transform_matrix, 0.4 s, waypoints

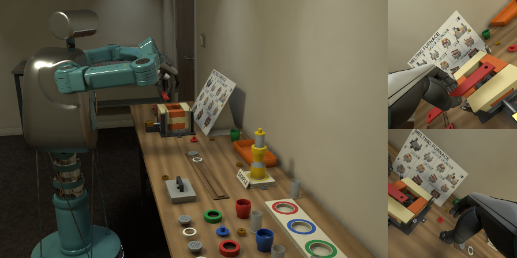R 497 -37 264, -8 7 -99, 100 -3 -8, 49, tips 15 14 124, 21 79 126, 4 79 126. L 512 212 186, 0 0 -100, -100 0 0, 19, tips 15 -29 124, 21 -63 125, 4 -63 125. Base. Camera 182 -1869 699, 22 92 -32, 97 -23 -1
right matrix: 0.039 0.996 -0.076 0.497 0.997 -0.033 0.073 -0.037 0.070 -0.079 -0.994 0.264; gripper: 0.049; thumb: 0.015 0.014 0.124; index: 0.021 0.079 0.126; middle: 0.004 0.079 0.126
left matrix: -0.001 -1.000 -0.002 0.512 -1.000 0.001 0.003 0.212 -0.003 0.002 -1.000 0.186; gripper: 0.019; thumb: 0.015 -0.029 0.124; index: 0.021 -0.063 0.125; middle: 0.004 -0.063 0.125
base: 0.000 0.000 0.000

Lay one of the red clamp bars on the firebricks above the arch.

right matrix: 0.039 0.996 -0.077 0.497 0.997 -0.033 0.073 -0.038 0.071 -0.080 -0.994 0.264; gripper: 0.050; index: 0.022 0.079 0.126
left matrix: -0.012 -1.000 -0.005 0.496 -1.000 0.012 0.002 0.140 -0.002 0.005 -1.000 0.165; gripper: 0.005; thumb: 0.016 -0.045 0.118; index: 0.020 -0.052 0.122; middle: 0.005 -0.058 0.123
base: 0.000 0.001 0.000
